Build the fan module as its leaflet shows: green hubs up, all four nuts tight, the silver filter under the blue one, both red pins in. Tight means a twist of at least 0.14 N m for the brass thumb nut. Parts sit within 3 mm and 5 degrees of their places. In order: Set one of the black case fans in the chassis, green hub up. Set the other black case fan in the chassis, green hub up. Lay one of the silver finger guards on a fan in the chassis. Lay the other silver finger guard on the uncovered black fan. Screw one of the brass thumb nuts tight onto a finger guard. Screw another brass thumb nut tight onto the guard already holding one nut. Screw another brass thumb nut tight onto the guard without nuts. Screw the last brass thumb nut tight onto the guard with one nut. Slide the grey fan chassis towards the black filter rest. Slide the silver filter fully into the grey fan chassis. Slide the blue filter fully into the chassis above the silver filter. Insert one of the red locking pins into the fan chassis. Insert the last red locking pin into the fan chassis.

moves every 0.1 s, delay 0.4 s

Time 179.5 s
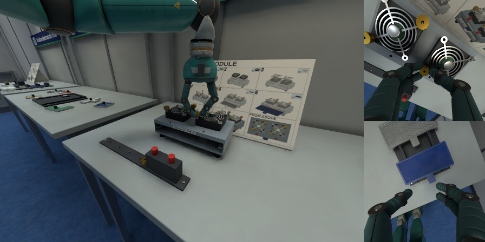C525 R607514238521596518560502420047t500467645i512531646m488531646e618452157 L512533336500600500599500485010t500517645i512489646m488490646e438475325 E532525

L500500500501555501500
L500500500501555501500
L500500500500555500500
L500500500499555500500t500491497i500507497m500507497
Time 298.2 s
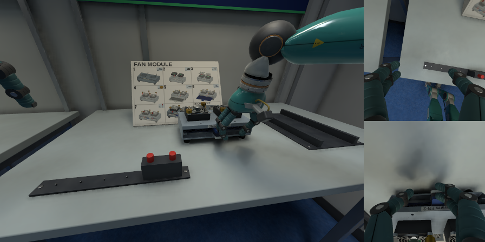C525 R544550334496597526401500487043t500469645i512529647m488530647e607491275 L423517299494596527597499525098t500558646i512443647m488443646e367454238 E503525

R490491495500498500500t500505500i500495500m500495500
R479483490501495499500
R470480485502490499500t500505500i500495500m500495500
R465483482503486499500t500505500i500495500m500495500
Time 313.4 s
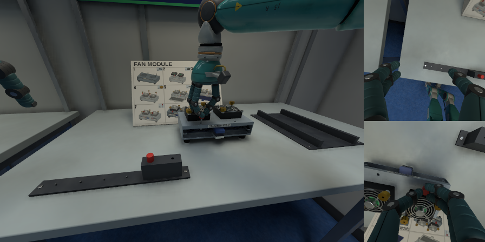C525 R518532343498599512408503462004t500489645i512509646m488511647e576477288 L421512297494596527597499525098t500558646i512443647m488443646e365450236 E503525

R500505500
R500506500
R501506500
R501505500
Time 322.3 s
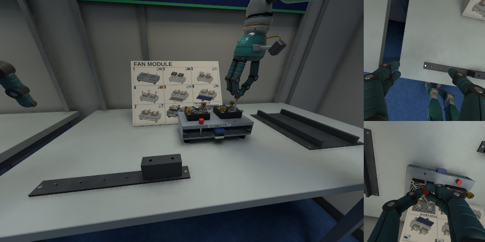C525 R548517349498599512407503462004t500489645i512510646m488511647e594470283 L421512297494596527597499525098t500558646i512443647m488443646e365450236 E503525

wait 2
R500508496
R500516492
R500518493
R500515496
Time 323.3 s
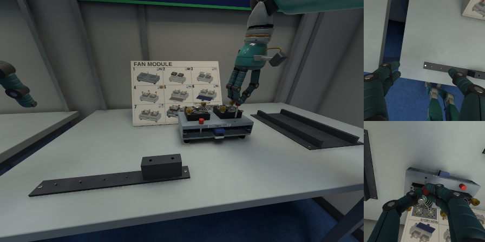C525 R548523347499599513407504462004t500489645i512509646m488511647e596473282 L421512297494596527597499525098t500558646i512443647m488443646e365450236 E503525

hold
R500502500
R499504500
R499505500
R500505500
R501506500
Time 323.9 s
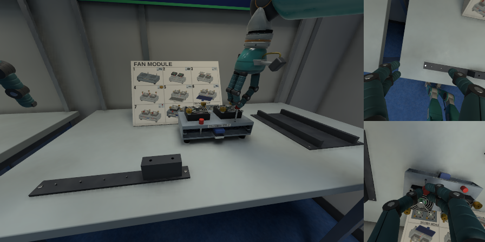C525 R548525346499599513408504462004t500489645i512509646m488511647e596474281 L421512297494596527597499525098t500558646i512443647m488443646e365450236 E503525

R500506500
R500505500
R500505500
R501505500
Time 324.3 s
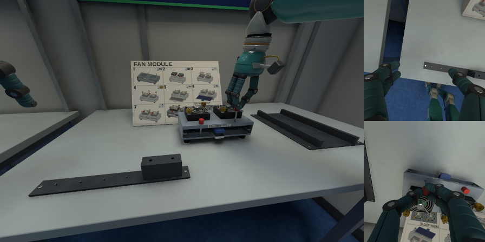C525 R548527346498599513408503462004t500489645i512509646m488511647e596475281 L421512297494596527597499525098t500558646i512443647m488443646e365450236 E503525

R501505500
R500505500
R500505500
R500505501
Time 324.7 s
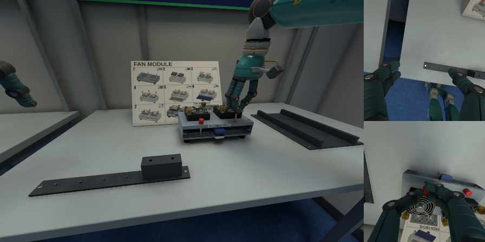C525 R548529346499599513408503462004t500489645i512509646m488511647e596476281 L421512297494596527597499525098t500558646i512443647m488443646e365450236 E503525

R500505501
R500505500
R501505500
R500505500
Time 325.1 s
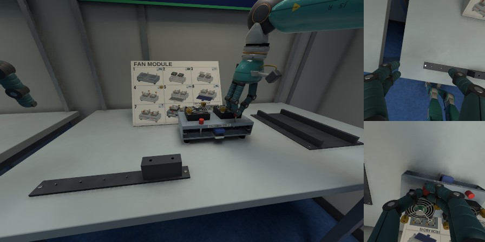C525 R548531346498599513408504462004t500489645i512509646m488511647e596477281 L421512297494596527597499525098t500558646i512443647m488443646e365450236 E503525

R500506500
R500506500
R500505500
R500505500
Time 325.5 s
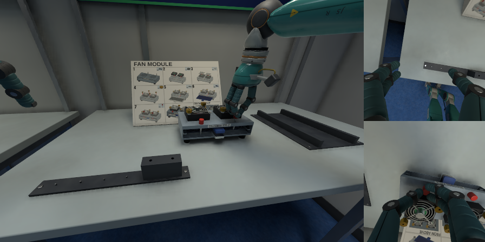C525 R548534347499599513408504462004t500489645i512509646m488511647e596478281 L421512297494596527597499525098t500558646i512443647m488443646e365450236 E503525

R501505500
hold
R500502500499501500500
hold
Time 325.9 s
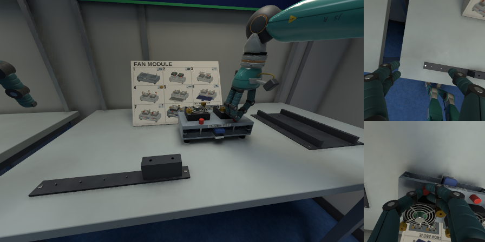C525 R548536346498599513408503462004t500489645i512509646m488511646e596479281 L421512297494596527597499525098t500558646i512443647m488443646e365450236 E503525

R500502500500500500500
R500500500
hold
hold
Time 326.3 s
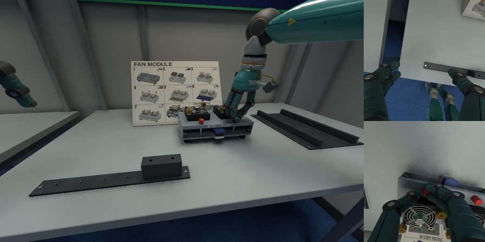C525 R551541348498599513407503463004t500489645i512509646m488511646e598484282 L423517299494596527597499525098t500558646i512443647m488443646e367454238 E503525

hold
hold
hold
Rt500508496i500495498m500492497
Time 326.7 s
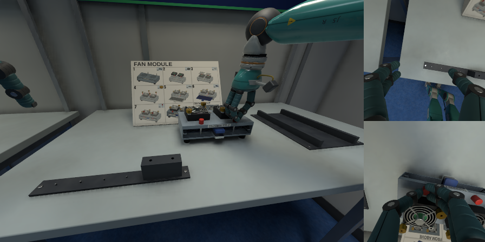C525 R548537347498599513407503462005t500489645i512509646m488512646e596480281 L421512297494596527597499525098t500558646i512443647m488443646e365450236 E503525

Rt500502499i500499499m500498499
Rt500499500i500501500m500501500
Rt500498500i500502500m500502500
Rt500497500i500504500m500503500
Rt500494500i500506500m500505500
Rt500486500i500516500m500515500
Rt500486500i500516501
Ri500511501m500510500
Rm500504500
Rm500501500
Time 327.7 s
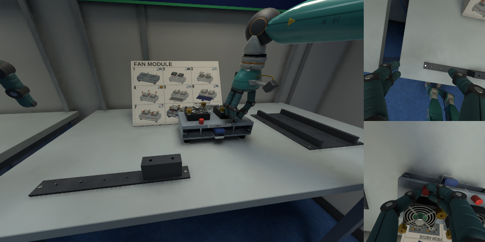C525 R548537347498599513407503462012t500485645i512513646m488515647e596480281 L421512297494596527597499525098t500558646i512443647m488443646e365450236 E503525

hold
hold
R500499500
R500496500
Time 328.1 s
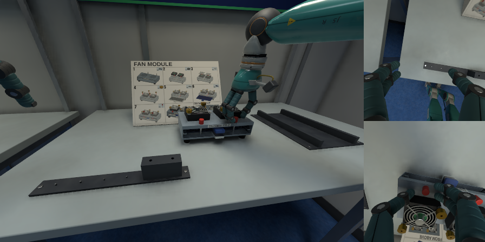C525 R548537347498599513407503462040t500471645i512528647m488528647e596480281 L421512297494596527597499525098t500558646i512443647m488443646e365450236 E503525

R501488498
R503479494501500500500
R510472487504500500500
R518470479507500499500
R524473472510500498500
R527478467510500498500
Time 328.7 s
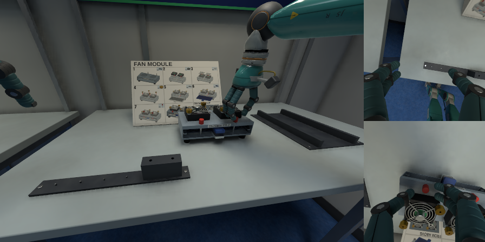C525 R548533346498599513407503463040t500471645i512528647m488528647e596479281 L421512297494596527597499525098t500558646i512443647m488443646e365450236 E503525

R529482465508501498500
R527487466506501498500
R522492472503500498500
R516496481
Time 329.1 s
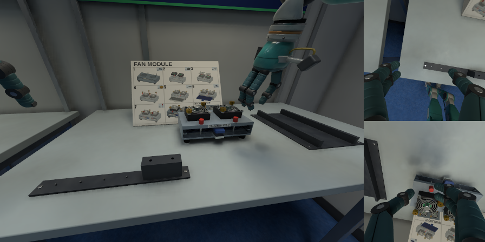C525 R557521336500597525408510463040t500471645i512528647m488528647e609473273 L421512297494596527597499525098t500558646i512443647m488443646e365450236 E503525

R509499490
hold
R500500500
hold
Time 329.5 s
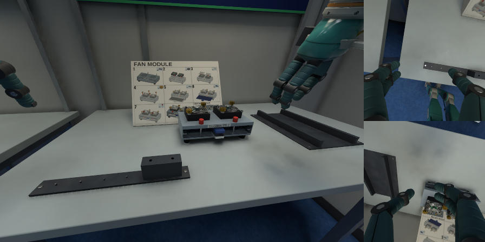C525 R570520324503594533407515465040t500471645i512528647m488528647e626472260 L423517299494596527597499525098t500558646i512443647m488443646e367454238 E503525

hold
hold
hold
hold
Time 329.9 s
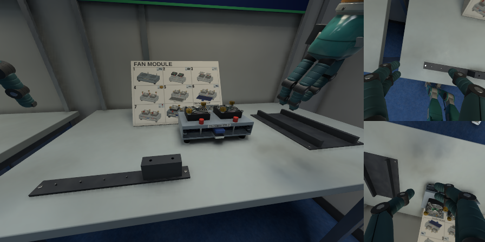C525 R569516321503595532408515465040t500471645i512528647m488528647e626467256 L421512297494596527597499525098t500558646i512443647m488443646e365450236 E503525

hold
hold
hold
hold
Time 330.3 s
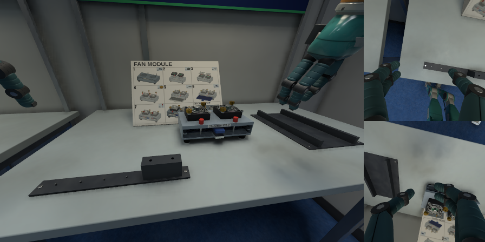C525 R569516321503595532408515465040t500471645i512528647m488528647e626467257 L421512297494596527597499525098t500558646i512443647m488443646e365450236 E503525

hold
hold
hold
hold
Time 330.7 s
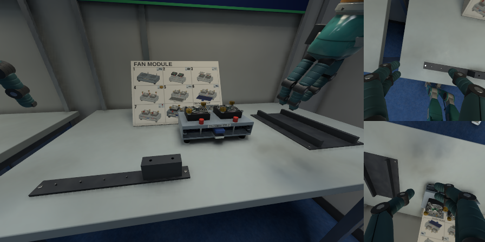C525 R569516321503595532408515465040t500471645i512528647m488528647e626467257 L421512297494596527597499525098t500558646i512443647m488443646e365450236 E503525

done
